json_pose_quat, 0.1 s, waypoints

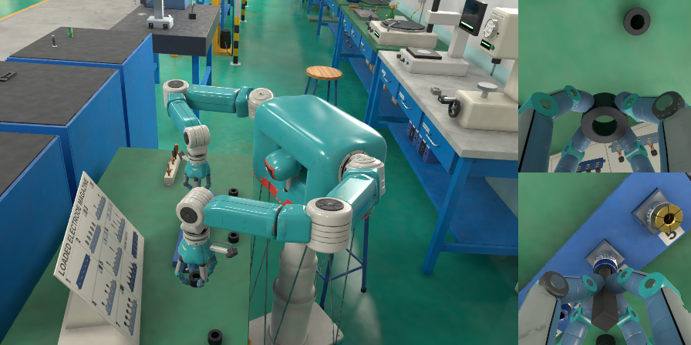R 327 -191 97, -1 -1 -100, -86 50 1, 6, tips 0 -10 121, 10 0 121, 0 10 121, -10 0 121. L 513 239 154, 0 -1 -100, 0 100 -1, 29, tips 0 21 123, 21 0 122, 0 -22 123, -22 0 123. Base. Camera 820 982 936, -46 -73 -51, -87 50 7
{"right": {"position": [0.327, -0.191, 0.097], "rotation": [0.008, 0.498, -0.867, 0.000], "gripper": 0.006, "thumb": [0.000, -0.010, 0.121], "index": [0.010, 0.000, 0.121], "middle": [0.000, 0.010, 0.121], "ring": [-0.010, 0.000, 0.121]}, "left": {"position": [0.513, 0.239, 0.154], "rotation": [0.000, -0.002, 1.000, -0.004], "gripper": 0.029, "thumb": [0.000, 0.021, 0.123], "index": [0.021, 0.000, 0.122], "middle": [0.000, -0.022, 0.123], "ring": [-0.022, 0.000, 0.123]}, "base": [0.000, 0.000, 0.000]}

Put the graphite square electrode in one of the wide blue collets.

{"right": {"position": [0.327, -0.191, 0.088], "rotation": [0.005, 0.501, -0.865, 0.001], "gripper": 0.000, "thumb": [0.000, 0.014, 0.103], "index": [-0.022, -0.002, 0.093], "middle": [0.000, -0.022, 0.094], "ring": [0.021, -0.002, 0.095]}, "left": {"position": [0.512, 0.238, 0.155], "rotation": [0.002, 0.003, 1.000, -0.004], "gripper": 0.015, "thumb": [-0.001, 0.003, 0.114], "index": [-0.003, -0.001, 0.108], "middle": [-0.004, 0.005, 0.108], "ring": [0.006, -0.001, 0.107]}, "base": [0.000, 0.000, 0.001]}
